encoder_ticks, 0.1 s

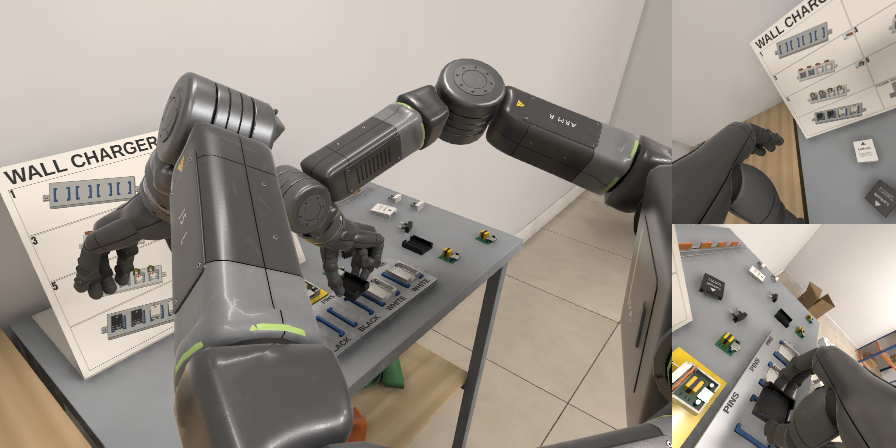R joints 116 -1 -116 71 113 -115 167, 473 -59 68, -11 -7 -99, -25 -96 10, 35, tips 15 20 124, 24 70 126, 7 70 125, -10 42 56, -22 42 51. L joints 116 50 -85 97 77 -82 48, 567 240 208, 0 0 -100, -100 0 0, 96, tips 15 12 123, 21 -106 124, 4 -106 125, -13 -107 122, -28 -104 102. Torso joints 206. Base. Camera 232 551 525, 36 -80 -48, -91 -42 3
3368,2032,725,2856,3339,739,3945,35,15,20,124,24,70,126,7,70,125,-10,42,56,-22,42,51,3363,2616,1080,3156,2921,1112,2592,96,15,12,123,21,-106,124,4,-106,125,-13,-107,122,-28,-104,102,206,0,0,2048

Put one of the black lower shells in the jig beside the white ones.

3357,2010,723,2834,3363,740,3976,20,17,33,122,22,63,124,6,64,123,-10,43,56,-21,42,51,3368,2616,1072,3155,2924,1117,2593,96,15,12,123,21,-106,124,4,-106,125,-13,-107,122,-28,-104,102,207,0,0,2048
